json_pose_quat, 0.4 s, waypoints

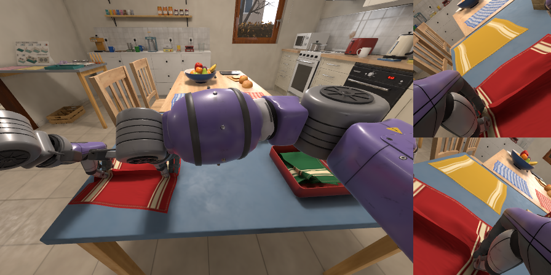R 523 97 20, 1 0 -100, 100 -2 1, 0, tips 14 39 125, 20 51 126, 4 49 125, -12 47 122. L 525 273 17, 0 0 -100, -100 2 0, 0, tips 17 -43 121, 21 -58 125, 4 -58 124, -13 -55 122. Base. Camera 235 -4 335, 82 -4 -57, -5 -100 0
{"right": {"position": [0.523, 0.097, 0.020], "rotation": [0.005, 0.713, 0.701, 0.005], "gripper": 0.000, "thumb": [0.014, 0.039, 0.125], "index": [0.020, 0.051, 0.126], "middle": [0.004, 0.049, 0.125], "ring": [-0.012, 0.047, 0.122]}, "left": {"position": [0.525, 0.273, 0.017], "rotation": [0.000, -0.700, 0.715, -0.001], "gripper": 0.000, "thumb": [0.017, -0.043, 0.121], "index": [0.021, -0.058, 0.125], "middle": [0.004, -0.058, 0.124], "ring": [-0.013, -0.055, 0.122]}, "base": [0.000, 0.000, 0.000]}

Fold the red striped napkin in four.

{"right": {"position": [0.523, 0.097, 0.032], "thumb": [0.018, 0.062, 0.115], "index": [0.019, 0.036, 0.120], "middle": [0.004, 0.045, 0.123]}, "left": {"position": [0.524, 0.273, 0.027], "thumb": [0.017, -0.053, 0.117], "index": [0.020, -0.048, 0.121], "middle": [0.004, -0.055, 0.123]}, "base": [0.000, -0.001, 0.000]}
